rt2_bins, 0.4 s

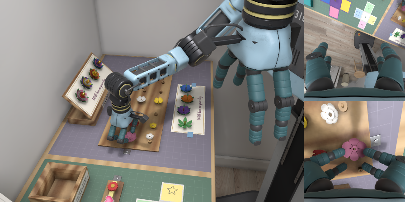R 499 -176 7, 0 0 -100, 56 83 0, 32, tips 19 -24 110, 19 24 110, -19 23 110, -19 -23 109. L 329 221 440, 0 0 -100, 0 -100 0, 112, tips 19 66 131, 19 -66 131, -19 -66 131, -19 66 131. Base. Camera 534 523 715, -15 -77 -62, -98 20 -2

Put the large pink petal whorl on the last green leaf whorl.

0 128 128 135 128 128 128 223 128 131 127 128 126 128 128 126 128 128 130 128 128 128 128 128 128 128 0 128 128 128 128 128 128 128 128 128 128 128 128 128 128 128
